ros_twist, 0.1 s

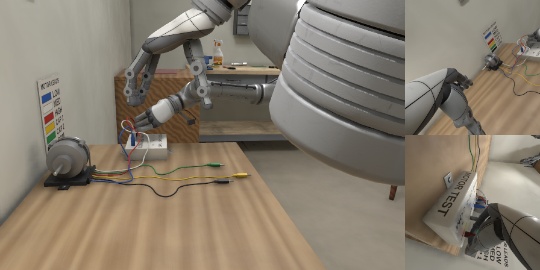R 845 -255 858, 87 8 -49, -6 100 5, 0, tips 18 40 122, 19 61 123, 7 49 67, -12 47 60. L 582 183 1057, 0 0 -100, -100 0 0, 104, tips 9 10 133, 25 -112 135, 6 -113 135, -11 -113 131. Camera 429 696 1157, 18 -94 -29, -98 -20 2

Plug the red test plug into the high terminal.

right_twist: {linear: {x: 0.001, y: 0.000, z: -0.004}, angular: {x: 0.00, y: 0.00, z: 0.00}}
right_gripper: {position: 0.000}
right_thumb: {thumb_x: -0.005, thumb_y: -0.046, thumb_z: 0.014}
right_index: {index_x: 0.000, index_y: 0.045, index_z: 0.020}
right_middle: {middle_x: 0.000, middle_y: 0.000, middle_z: 0.000}
right_ring: {ring_x: 0.000, ring_y: 0.000, ring_z: 0.000}
left_twist: {linear: {x: 0.000, y: 0.001, z: 0.000}, angular: {x: 0.00, y: 0.00, z: 0.00}}
left_gripper: {position: 0.104}
left_thumb: {thumb_x: 0.000, thumb_y: 0.000, thumb_z: 0.000}
left_index: {index_x: 0.000, index_y: 0.000, index_z: 0.000}
left_middle: {middle_x: 0.000, middle_y: 0.000, middle_z: 0.000}
left_ring: {ring_x: 0.000, ring_y: 0.000, ring_z: 0.000}
